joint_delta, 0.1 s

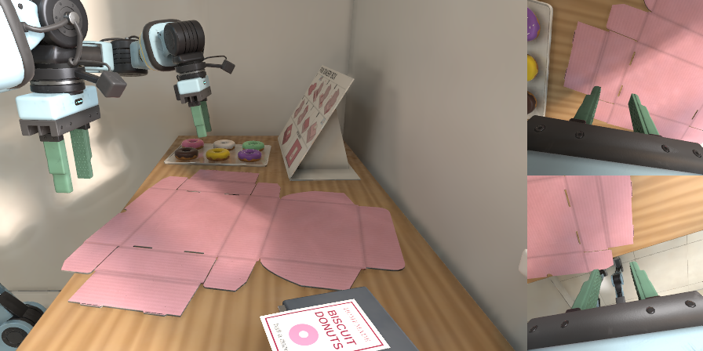R joints 115 47 -77 114 94 -102 72, 456 -213 175, 0 0 -100, -9 -100 0, 46. L joints 111 32 -75 88 78 -95 49, 592 167 152, 16 -3 -99, -9 -100 2, 45. Torso joints 409. Base. Camera 714 -726 368, 2 94 -35, 100 -2 0

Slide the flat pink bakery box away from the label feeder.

R482479483395455526427491 L488503496440465560418491
